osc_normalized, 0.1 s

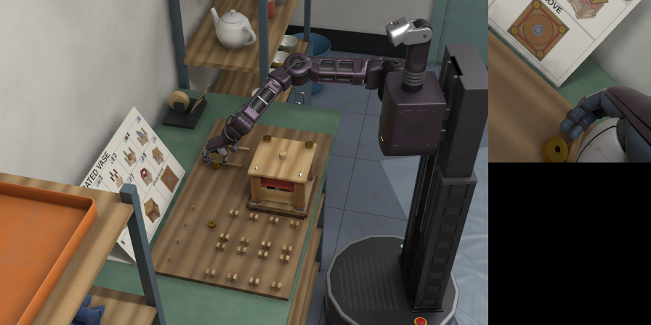R 659 -55 44, 0 0 -100, 97 -26 0, 36, tips 12 15 105, 20 63 105, 6 63 106, -8 34 55, -18 32 50. Base. Camera 491 1536 1468, 3 -74 -67, -100 -1 -4

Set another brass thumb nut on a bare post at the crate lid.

[0.000, -0.003, -0.026, 0.000, 0.000, 0.000, 0.12, 0.000, 0.000, 0.000, 0.000, 0.000, 0.000, 0.000, 0.000, 0.000, 0.000, 0.000, 0.000, 0.000, 0.000, 0.000, 0.000, 0.000, 0.000]
